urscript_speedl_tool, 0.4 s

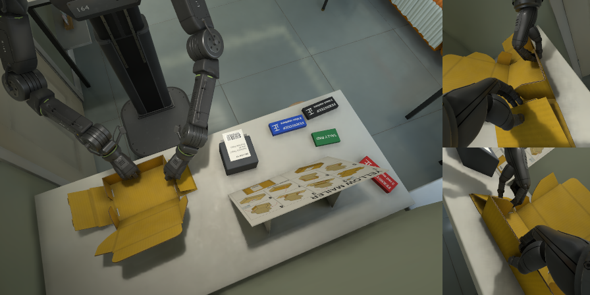R -316 950 299, 0 100 -1, 72 0 -70, 0, tips 13 33 103, 18 45 105, 4 41 105, -9 34 100, -23 40 92. L -168 939 294, -4 100 -3, 70 5 72, 16, tips 9 -26 104, 20 -53 104, 5 -56 106, -9 -35 49, -19 -34 45. Base. Camera 1740, 0 92 39, 100 0 0

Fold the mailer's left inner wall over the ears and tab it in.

speedl(in_tool([0.000, 0.000, 0.000, 0.00, 0.00, 0.00]), a=5) # right
rq_move(255) # right
set_thumb([0.000, 0.000, 0.000]) # right
set_index([0.000, 0.000, 0.000]) # right
set_middle([0.000, 0.000, 0.000]) # right
set_ring([0.000, 0.000, 0.000]) # right
set_little([0.000, 0.000, 0.000]) # right
speedl(in_tool([0.001, 0.004, 0.029, 0.63, -0.01, 0.01]), a=5) # left
rq_move(197) # left
set_thumb([0.003, -0.015, -0.001]) # left
set_index([-0.001, 0.002, 0.000]) # left
set_middle([0.000, 0.007, -0.002]) # left
set_ring([0.000, 0.000, 0.012]) # left
set_little([0.003, 0.004, 0.012]) # left
set_base([0.000, 0.000, 0.000])
